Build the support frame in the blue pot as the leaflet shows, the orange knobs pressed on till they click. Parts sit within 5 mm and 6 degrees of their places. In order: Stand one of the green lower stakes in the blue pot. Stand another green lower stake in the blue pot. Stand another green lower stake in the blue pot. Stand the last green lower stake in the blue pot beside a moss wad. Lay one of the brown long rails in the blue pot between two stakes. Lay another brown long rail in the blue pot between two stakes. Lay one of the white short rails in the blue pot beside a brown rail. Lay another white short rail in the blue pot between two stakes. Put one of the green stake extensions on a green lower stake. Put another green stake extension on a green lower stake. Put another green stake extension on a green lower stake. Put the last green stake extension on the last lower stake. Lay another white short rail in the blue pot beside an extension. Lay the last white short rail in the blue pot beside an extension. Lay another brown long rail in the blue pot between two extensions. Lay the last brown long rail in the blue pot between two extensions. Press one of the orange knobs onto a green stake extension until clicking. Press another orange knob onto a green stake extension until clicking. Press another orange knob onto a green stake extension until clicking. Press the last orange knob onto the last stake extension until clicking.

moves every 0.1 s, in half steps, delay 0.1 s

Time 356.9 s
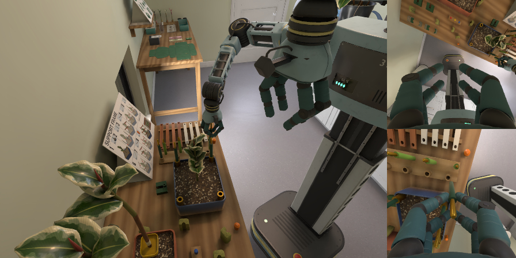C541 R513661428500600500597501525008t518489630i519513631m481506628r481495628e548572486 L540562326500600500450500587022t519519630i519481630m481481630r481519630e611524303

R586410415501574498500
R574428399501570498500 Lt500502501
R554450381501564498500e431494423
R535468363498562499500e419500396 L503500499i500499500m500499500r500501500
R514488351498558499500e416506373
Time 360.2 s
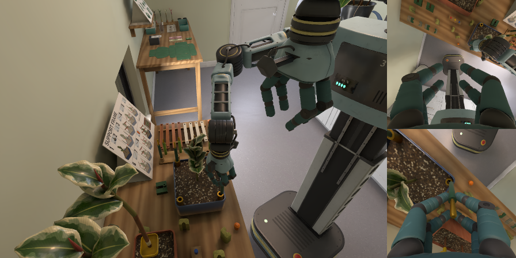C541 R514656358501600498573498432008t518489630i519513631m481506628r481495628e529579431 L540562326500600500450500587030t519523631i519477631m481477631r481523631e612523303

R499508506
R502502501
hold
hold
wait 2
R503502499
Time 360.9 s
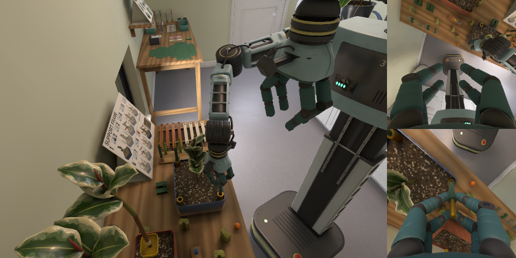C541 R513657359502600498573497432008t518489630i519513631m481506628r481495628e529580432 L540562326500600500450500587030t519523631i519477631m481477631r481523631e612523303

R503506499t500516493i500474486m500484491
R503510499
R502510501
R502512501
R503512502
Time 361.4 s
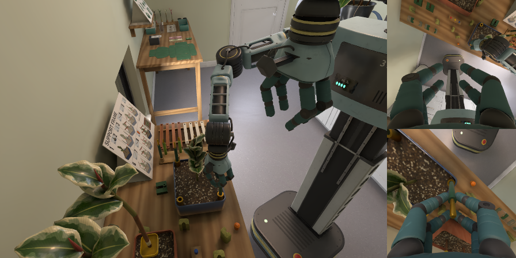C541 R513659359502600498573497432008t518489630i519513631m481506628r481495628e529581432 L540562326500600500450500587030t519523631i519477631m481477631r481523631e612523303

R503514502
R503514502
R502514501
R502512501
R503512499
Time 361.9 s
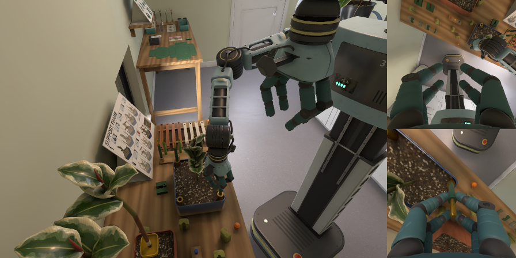C541 R513662359502600498573497432008t518489630i519513631m481506628r481495628e529582431 L540562326500600500450500587030t519523631i519477631m481477631r481523631e612523303

R503512499
R503512499
R502512501
R502514501
R502514501
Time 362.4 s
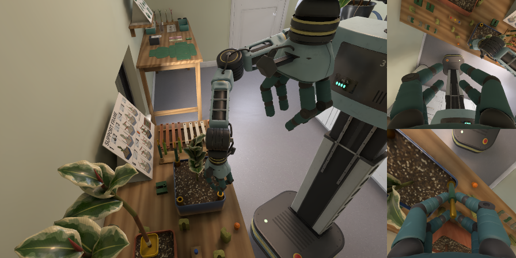C541 R513665359502600498573497432008t518489630i519513631m481506628r481495628e530584430 L540562326500600500450500587030t519523631i519477631m481477631r481523631e612523303

R503514499
R504510500
hold
R502498501
hold
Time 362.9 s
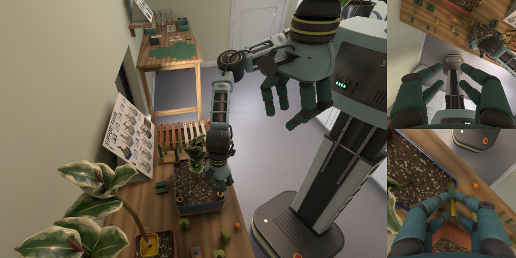C541 R513667359502600498573497432008t518489630i519513631m481506628r481495628e530585430 L541562326500600500450500587030t519523631i519477631m481477631r481523631e612523303

hold
hold
hold
hold
R503498502t500511495i500482492m500489494r500511494
Rt500503499i500496499m500497499r500503499
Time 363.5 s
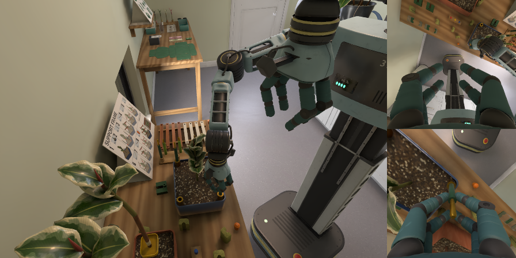C541 R513667359502600498573497432008t518489630i519513631m481506628r481495628e530585430 L540562326500600500450500587030t519523631i519477631m481477631r481523631e612523303

R502496501t500498500i500502500m500502500r500498500
R503496499t500496500i500503500m500504500r500496500
R503496499t500493500i500506500m500507501r500493501
R503492499t500492500i500507500m500509502r500491502
R503474502t500495500i500503500m500509502r500491502
R503450502m500507502r500492502
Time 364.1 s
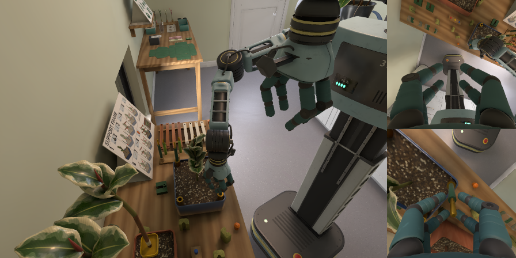C541 R513666359502600498573497432023t518481631i519520631m481514629r481487629e530584430 L540562326500600500450500587030t519523631i519477631m481477631r481523631e612523303

R503416502499502502500
R503386502498504503500m500503501
R508364509493510508500
R517352519489516512500r500499500
R521352535486520517500r500499500
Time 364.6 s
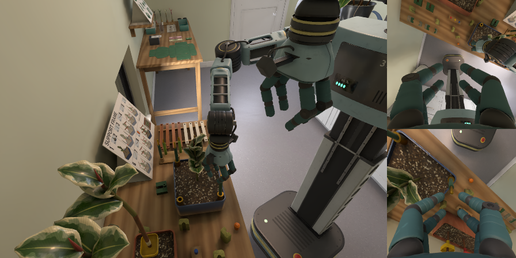C541 R513647359499600495571498430024t518480631i519520631m481519631r481481631e528577435 L540562326500600500450500587030t519523631i519477631m481477631r481523631e612523303

R519358550486520517500
R509376565488518516500
R494398579491518516500
R473422595492518514500
R453444609492516514500e537478609
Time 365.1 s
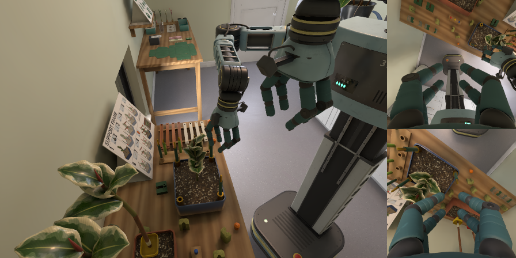C541 R514621371486598487562499421024t518480631i519520631m481520631r481480631e529567452 L540562326500600500450500587030t519523631i519477631m481477631r481523631e612523303

R437468621492516514500
R430492630492516514500
R428514629493514512500
R428532625496512511500
R438540608497510510500
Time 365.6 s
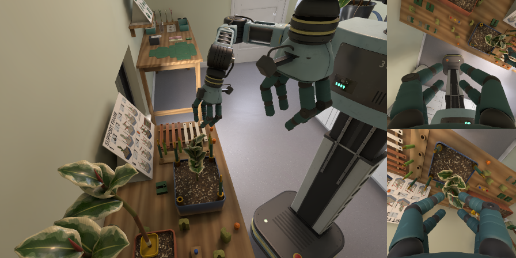C541 R501617395475595483553499415024t518480631i519520631m481520631r481480631e538565475 L540562326500600500450500587030t519523631i519477631m481477631r481523631e612523303

R451540585
R469530558500504504500
R481522537
R491512520501502503500
hold
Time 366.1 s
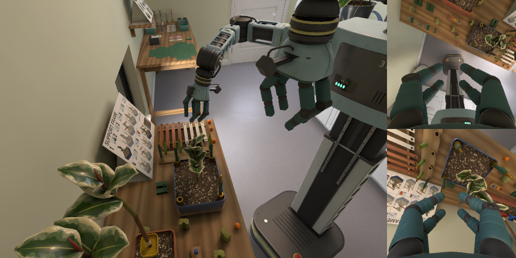C541 R492624409471594483550499413024t518480631i519520631m481520631r481480631e547568485 L540562326500600500450500587030t519523631i519477631m481477631r481523631e612523303

hold
hold
hold
B502497499
B509488497
R503498499 B518475494
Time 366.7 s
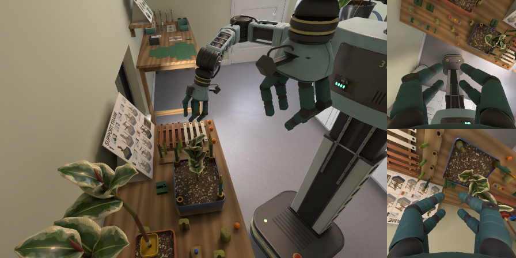C541 R492625411470594483549500413024t518480631i519520631m481520631r481480631e547568486 L540562326500600500450500587030t519523631i519477631m481477631r481523631e612523304

B527462492
B533454490
B535451489
B533454490
B527462492
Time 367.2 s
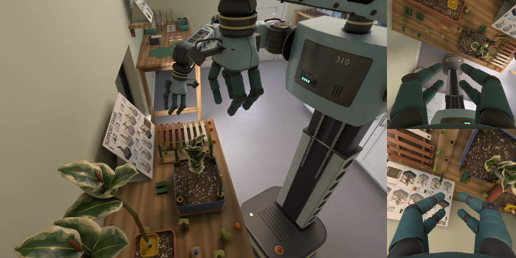C541 R468626427470594484546500411024t518480631i519520631m481520631r481480631e529568498 L513562341501600500453500588030t519523631i519477631m481477631r481523631e588524315

B519473494
B509487497
hold
hold
hold
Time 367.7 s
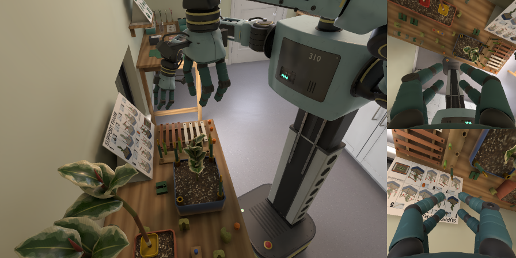C541 R459625433470594484545500411024t518480631i519520631m481520631r481480631e518568506 L503562347500600500454500589030t519523631i519477631m481477631r481523631e575523320

hold
hold
hold
hold
hold
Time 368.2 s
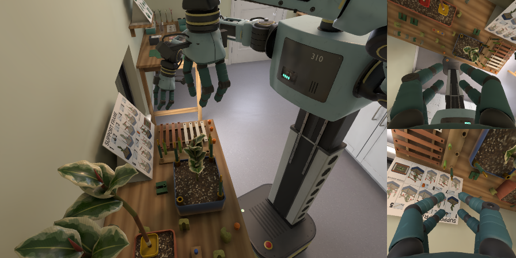C541 R459625434470594484545500411024t518480631i519520631m481520631r481480631e518568506 L503562347501600500454500589030t519523631i519477631m481477631r481523631e574524321

R496522491500482500500
R480552485500462500500
R463590476500438500500
R453612469502422501500
R451628464501412503500
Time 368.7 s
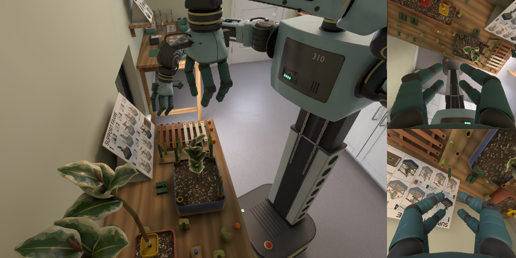C541 R455634431474594478563499422024t518480631i519520631m481520631r481480631e516569504 L503562347500600500454500589030t519523631i519477631m481477631r481523631e574523321

R457630462501410503500
R465618467499418502500
R474596476499434502500
R483568485498454504500
R491544491498470504500
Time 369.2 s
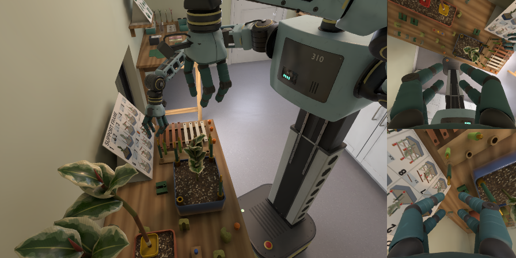C541 R447657424490594468595499467024t518480631i519520631m481520631r481480631e507577492 L503562347500600500454500589030t519523631i519477631m481477631r481523631e574523321

R497524496
R501510498
R503502499502498501500
hold
R503498499
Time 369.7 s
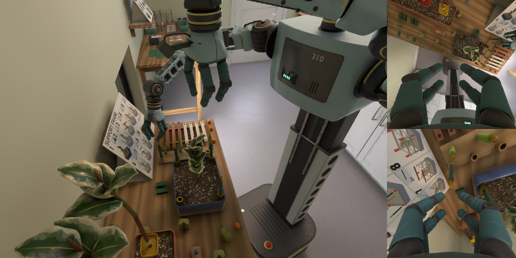C541 R446662424492594467597500477024t518480631i519520631m481520631r481480631e505580488 L503562347500600500454500589030t519523631i519477631m481477631r481523631e574523321

L503500499
hold
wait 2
R502528496500498500500
R502558496498498499500
R502584496
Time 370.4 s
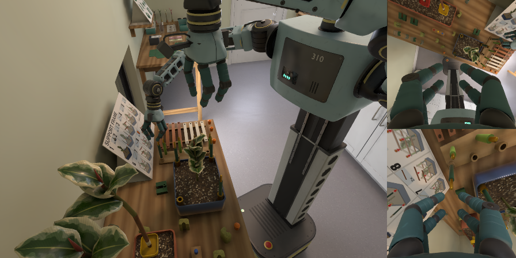C541 R446662424492594467597500477024t518480631i519520631m481520631r481480631e505581488 L503562347500600500454500589030t519523631i519477631m481477631r481523631e574523321

R501590498
R503574499
R503550499
R504526500e494508481
Re497500489
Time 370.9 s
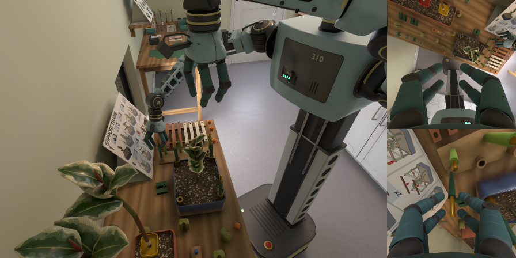C541 R446678423493594466598499478024t518480631i519520631m481520631r481480631e504588481 L503562347500600500454500589030t519523631i519477631m481477631r481523631e574523321

hold
R503498499
hold
hold
Rt500504500i500494500m500495500r500505500
R501498498
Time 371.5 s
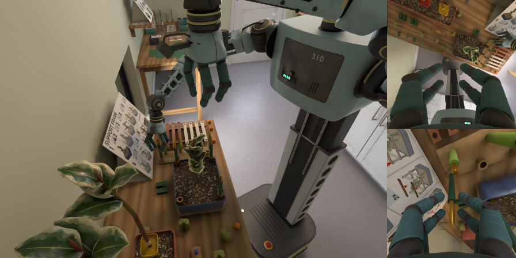C541 R446680423493594466597500478023t518480631i519520631m481520631r481480631e504588480 L503562347500600500454500589030t519523631i519477631m481477631r481523631e574523321

Rt500504500m500495500
Rt500504500i500494500m500495500r500505500
Rt500504500i500495500m500495500r500505500
Rt500504500
Rt500502499i500494497m500496498r500504498
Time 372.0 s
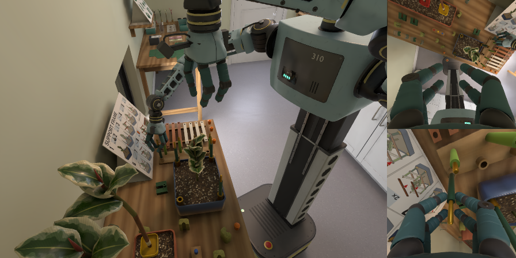C541 R446680423493594466597500478011t518486631i519513632m481512631r481488631e504588480 L503562347500600500454500589030t519523631i519477631m481477631r481523631e574523321

Rt500508496i500484492m500487494r500512494
Rt500514493i500476487m500479489r500520489
R503494499t500516492i500476487m500480489r500519489
R503476499t500516493i500476487r500517491
R503456499
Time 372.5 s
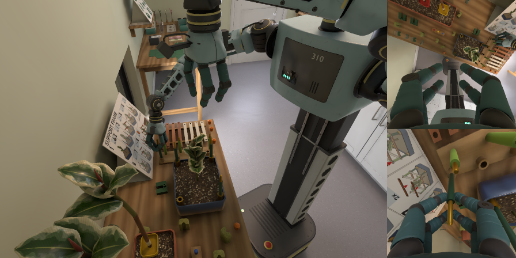C541 R446679423493594466597500478008t518487630i519511631m481505628r481494628e504588480 L503562347500600500454500589030t519523631i519477631m481477631r481523631e574523321

R504438500
R505430494500498500500
R510426471500492500500
R514426442500486500500
R522426410500480500500
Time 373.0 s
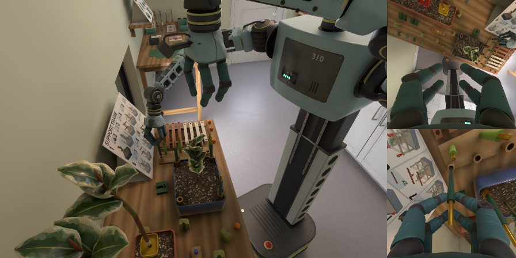C541 R446667421493594466598500479008t518487630i519511631m481505628r481494628e504583484 L503562347500600500454500589030t519523631i519477631m481477631r481523631e574523321

R528430384500476500500
R536440368500472500500
R544452361500470500500
R551464357500470500500
R556474356500472500500
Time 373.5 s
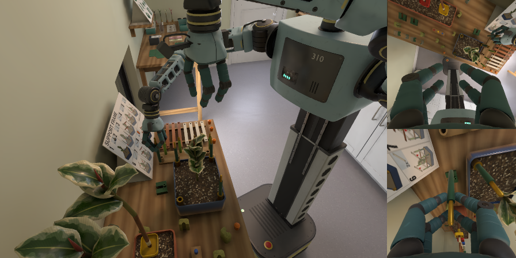C541 R452656398499594466600500497008t518487630i519511631m481505628r481494628e500580475 L503562347500600500454500589030t519523631i519477631m481477631r481523631e574523321

R559482355499472502500
R562488357499472502500
R565492360499470502500
R567494366500472500500
R559496384500476500500
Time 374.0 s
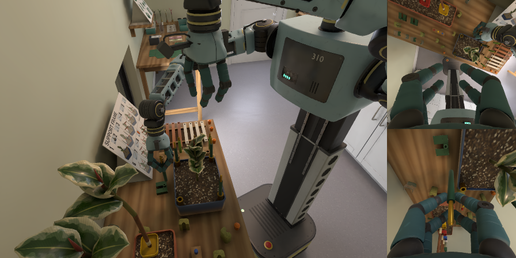C541 R463653369506594466599500517008t518487630i519511631m481505628r481494628e497581455 L503562347500600500454500589030t519523631i519477631m481477631r481523631e574523321

R550496407500480500500
R537498436499486502500
R525498459497490501500
R515498480
hold
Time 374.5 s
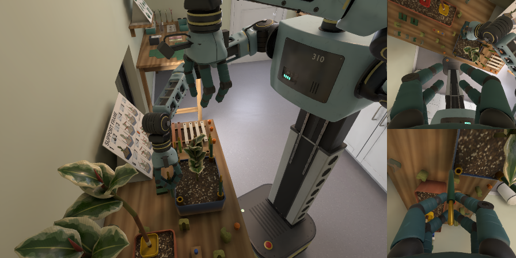C541 R472652353510594467596500529008t518487630i519511631m481505628r481494628e499583438 L503562347500600500454500589030t519523631i519477631m481477631r481523631e574523321

R504498497
hold
hold
hold
hold
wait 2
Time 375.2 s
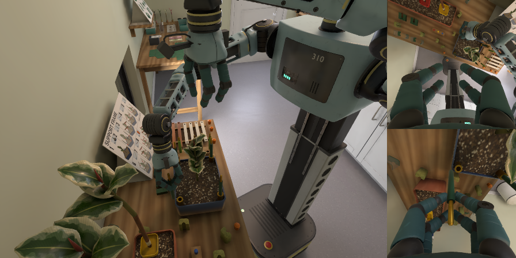C541 R472652352510594467596500529008t518487630i519511631m481505628r481494628e500583437 L503562347500600500454500589030t519523631i519477631m481477631r481523631e574523321

R503498504
R502498505
R502498505502500501500
hold
hold
hold
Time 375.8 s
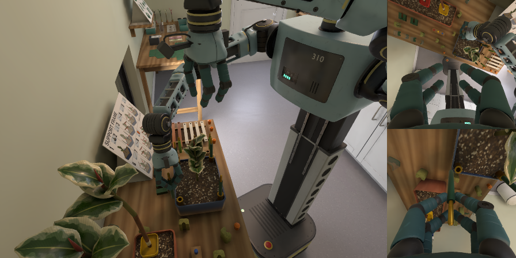C541 R472652352510594467596500529008t518487630i519511631m481505628r481494628e500583438 L503562347500600500454500589030t519523631i519477631m481477631r481523631e574523321

R522506505498500499500e496496507
R536512509
R539518511
R529518508
hold
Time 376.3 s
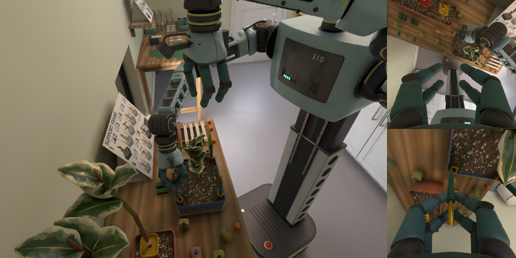C541 R476654353510594467596500529008t518487630i519511631m481505628r481494628e499582440 L503562347500600500454500589030t519523631i519477631m481477631r481523631e574523321

R508508502
hold
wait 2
R504498502
hold
hold
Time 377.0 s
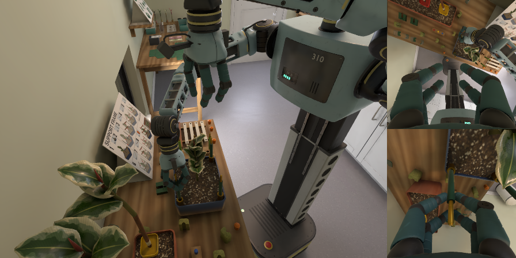C541 R477656354510594467596500529008t518487630i519511631m481505628r481494628e499583441 L503562347500600500454500589030t519523631i519477631m481477631r481523631e574523321

hold
R504500500
R504502500
R505506498
R503508499
R503510499
R502512501
R504512502
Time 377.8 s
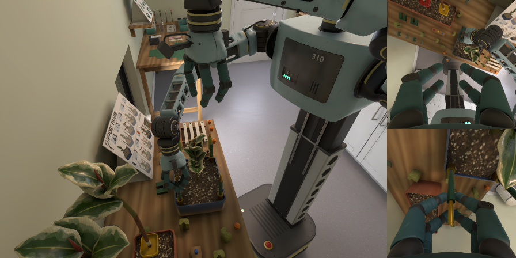C541 R478657353510594467596500529008t518487630i519511631m481505628r481494628e499583440 L503562347500600500454500589030t519523631i519477631m481477631r481523631e574523321

R504512502
R502512501
R502514501
R502514501
R504514502
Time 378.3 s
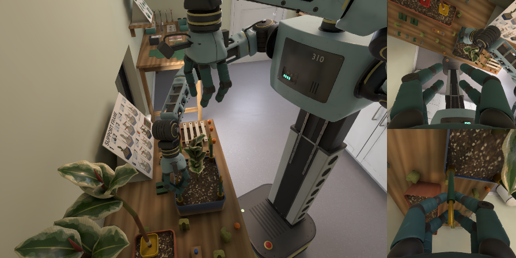C541 R478660353510594467596500529008t518487630i519511631m481505628r481494628e500585439 L503562347500600500454500589030t519523631i519477631m481477631r481523631e574523321

R504512502
R504512502
R502512501
R502512501
R502512501
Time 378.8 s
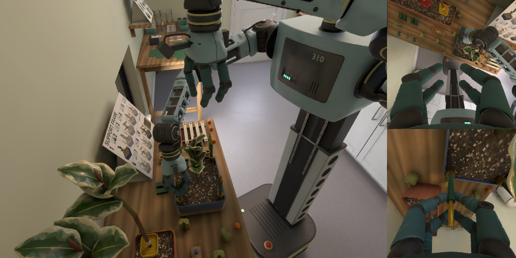C541 R478663353510594467596500529008t518487630i519511631m481505628r481494628e500586439 L503562347500600500454500589030t519523631i519477631m481477631r481523631e574523321

R504514500
R504512502
hold
R504498502
R502498501
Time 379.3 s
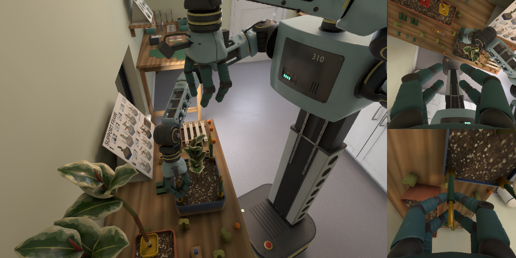C541 R478665353510594467596500529008t518487630i519511630m481505628r481494628e501588438 L503562347500600500454500589030t519523631i519477631m481477631r481523631e574523321

hold
hold
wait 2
Rt500513495i500479489m500486492r500514492
R502496501t500505498i500491496m500494497r500506497
Rt500499500i500501500m500501500r500499500
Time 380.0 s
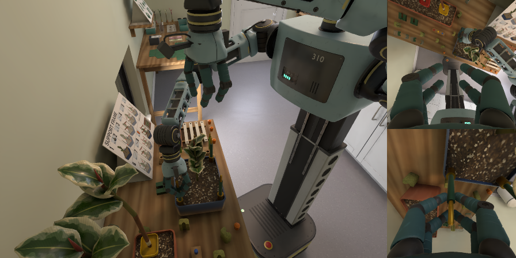C541 R478665353510594467596500529008t518487630i519511631m481505628r481494628e501588438 L503562347500600500454500589030t519523631i519477631m481477631r481523631e574523321

Rt500497500i500503500m500503500r500497500
R502496501t500496500i500504500m500504500r500495500
R504492502t500494500i500507500m500509501r500492501
R504472502t500495501m500510502r500491502
R504450502t500498501m500509502r500492502
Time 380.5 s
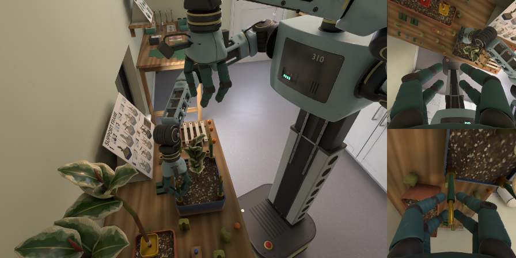C541 R478665353510594467596500529019t518482630i519517631m481511629r481488629e501587438 L503562347500600500454500589030t519523631i519477631m481477631r481523631e574523321

R502426501m500506502r500494502
R501414503500498500500m500504501
R495422513500488500500
R485440528503474499500t500499500
R466458557506452501500r500499500
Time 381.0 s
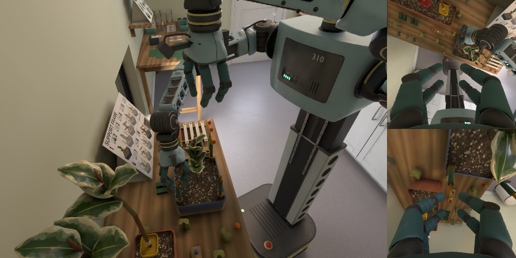C541 R477651354511594467595500532023t518481631i519520631m481519631r481481631e498581442 L503562347500600500454500589030t519523631i519477631m481477631r481523631e574523321

R448472584507432504500
R437482605508416506500
R433490618508408506500
R436496625509404509500
R439500628509404509500
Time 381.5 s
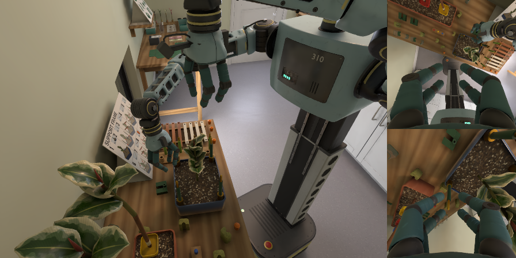C541 R466646372521596480568500573024t518480631i519520631m481520631r481480631e497579446 L503562347500600500454500589030t519523631i519477631m481477631r481523631e574523321

R442504630508404511500
R447508634505404512500
R452514637503402513500
R460518639503402513500
R471526640501402512500
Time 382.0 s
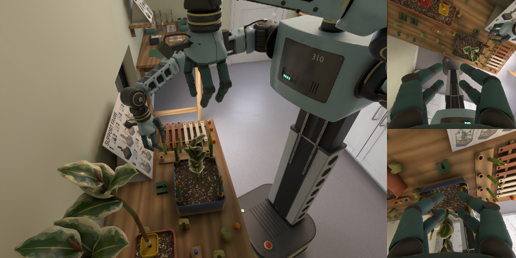C541 R455648399521598497508501600024t518480631i519520631m481520631r481480631e496578452 L503562347500600500454500589030t519523631i519477631m481477631r481523631e574523321

R481536638500404513500
R491548635498404513500
R500558631496404512500
R508568625495402509500
R517578621494402508500
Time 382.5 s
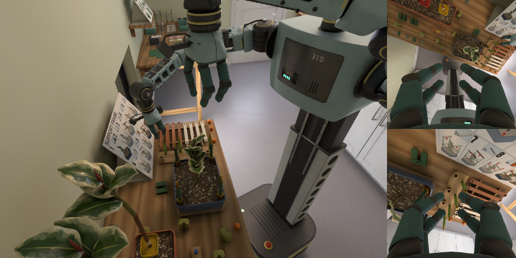C541 R451657426511599507444500583024t518480631i519520631m481520631r481480631e498578471 L503562347500600500454500589030t519523631i519477631m481477631r481523631e574523321

R523588613492402507500
R529596609490404506500
R535602603488404505500
R536604597489406503500e530518547
R534594583490418502500
